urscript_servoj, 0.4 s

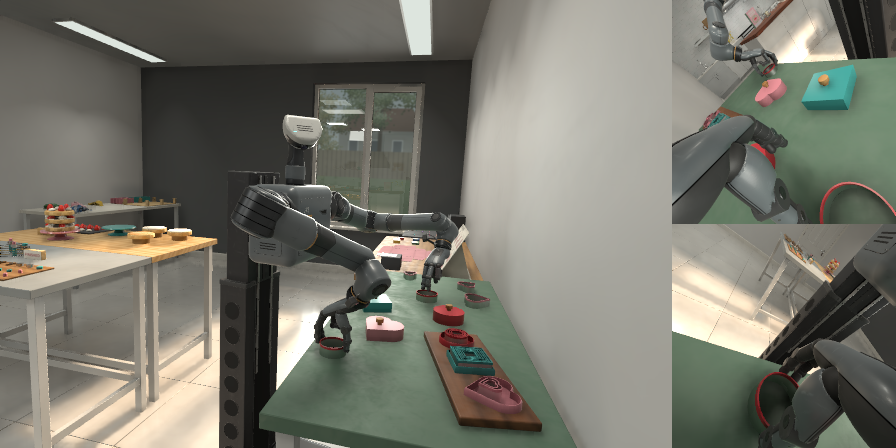R joints 71 81 -90 135 116 -75 -107, 298 -203 32, -1 0 -100, -97 25 1, 71, tips 17 2 124, 27 90 125, 6 90 125, -13 40 66. L joints 13 73 -10 106 110 -88 -76, 460 337 89, 2 0 -100, 16 99 1, 93, tips 17 9 123, 28 -98 126, 6 -102 125, -13 -40 66. Torso joints 668. Base. Camera 691 -1133 481, -39 91 -13, 92 40 5
servoj([1.2308, 1.4132, -1.5716, 2.3579, 2.0240, -1.3121, -1.8747]) # right
rq_move(66) # right
set_thumb([0.017, 0.002, 0.124]) # right
set_index([0.027, 0.090, 0.125]) # right
set_middle([0.006, 0.090, 0.125]) # right
set_ring([-0.013, 0.040, 0.066]) # right
servoj([0.2336, 1.2684, -0.1724, 1.8506, 1.9264, -1.5321, -1.3194]) # left
rq_move(8) # left
set_thumb([0.017, 0.009, 0.123]) # left
set_index([0.028, -0.098, 0.126]) # left
set_middle([0.006, -0.102, 0.125]) # left
set_ring([-0.013, -0.040, 0.066]) # left
set_torso([0.668])
set_base([0.000, 0.000, 0.0000])

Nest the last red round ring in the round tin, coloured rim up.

servoj([1.2520, 1.4385, -1.5462, 2.3763, 2.0612, -1.3371, -1.8696]) # right
rq_move(115) # right
set_thumb([0.018, 0.022, 0.124]) # right
set_index([0.026, 0.081, 0.125]) # right
set_middle([0.006, 0.080, 0.124]) # right
set_ring([-0.013, 0.040, 0.064]) # right
servoj([0.2558, 1.2690, -0.2087, 1.6888, 1.9271, -1.7790, -1.7349]) # left
rq_move(7) # left
set_thumb([0.017, 0.010, 0.124]) # left
set_index([0.028, -0.103, 0.124]) # left
set_middle([0.006, -0.103, 0.125]) # left
set_base([0.000, 0.000, -0.0005])
